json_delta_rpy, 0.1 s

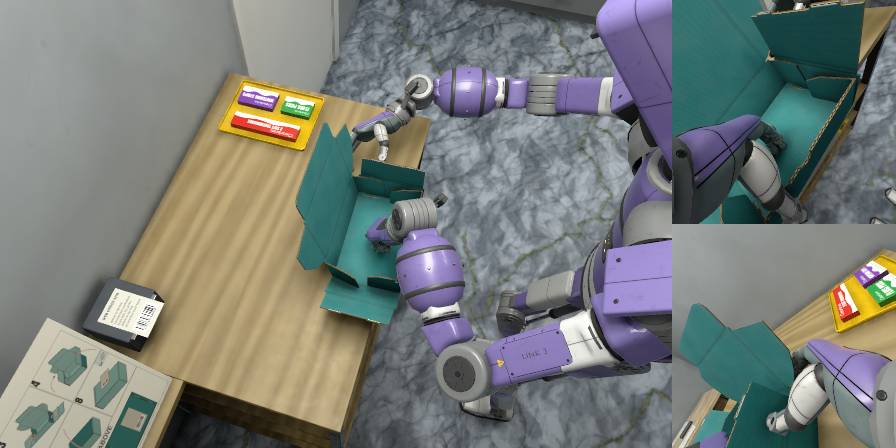R 540 -137 962, -13 97 -22, 97 8 -22, 59, tips 15 12 124, 21 86 125, 4 86 125, -13 82 122. L 418 24 891, -31 12 -94, -87 36 34, 80, tips 16 5 124, 23 -90 125, 6 -91 125, -10 -40 64. Base. Camera 379 555 1994, 15 -45 -88, -96 -29 -2

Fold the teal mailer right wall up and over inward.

{"right": {"position": {"x": -2.3, "y": 0.9, "z": 0.9}, "rotation": {"roll": 0.2, "pitch": -0.3, "yaw": 0.1}, "grip": 0.60, "ring": {"ring_x": 0.0, "ring_y": -1.3, "ring_z": 0.0}}, "left": {"grip": 0.79}}
